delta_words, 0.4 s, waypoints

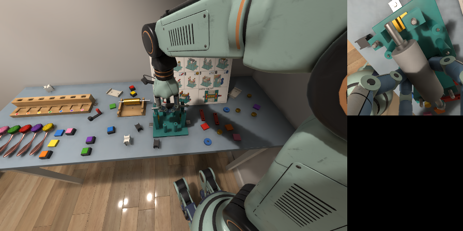R -21 370 310, 5 99 -11, 83 2 56, 21, tips 0 -5 147, 37 23 147, -6 4 146. Base. Camera 507, 0 80 60, 100 0 0

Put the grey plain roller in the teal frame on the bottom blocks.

R left 2 down 37 near 1 tipnear 1 close 15t500513492i483489496m515491490 B500500500
